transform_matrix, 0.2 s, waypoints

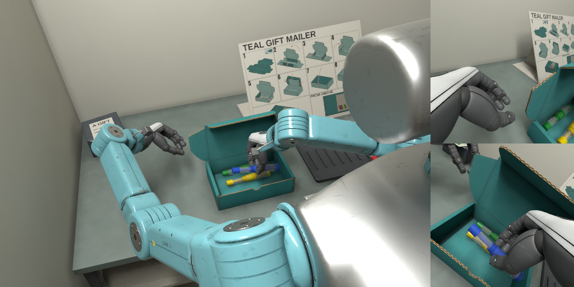R 482 77 944, -5 15 -99, 100 4 -4, 15, tips 15 32 124, 21 63 125, 4 62 125. L 607 257 963, -19 -68 -70, -97 24 2, 14, tips 15 -32 124, 21 -61 126, 4 -61 126. Base. Camera -176 325 1666, 73 -16 -67, -28 -96 -7
right matrix: -0.038 0.998 -0.048 0.482 0.988 0.044 0.151 0.077 0.153 -0.042 -0.987 0.944; gripper: 0.015; thumb: 0.015 0.032 0.124; index: 0.021 0.063 0.125; middle: 0.004 0.062 0.125
left matrix: -0.156 -0.970 -0.189 0.607 -0.687 0.244 -0.685 0.257 0.710 0.023 -0.704 0.963; gripper: 0.014; thumb: 0.015 -0.032 0.124; index: 0.021 -0.061 0.126; middle: 0.004 -0.061 0.126
base: 0.000 0.000 0.000

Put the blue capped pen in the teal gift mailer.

right matrix: -0.004 0.989 -0.149 0.485 0.988 0.027 0.153 0.087 0.155 -0.147 -0.977 0.917; gripper: 0.000; thumb: 0.015 0.048 0.119; index: 0.021 0.054 0.123; middle: 0.004 0.054 0.122
left matrix: -0.156 -0.970 -0.189 0.606 -0.687 0.244 -0.685 0.257 0.710 0.023 -0.704 0.964; index: 0.021 -0.062 0.126
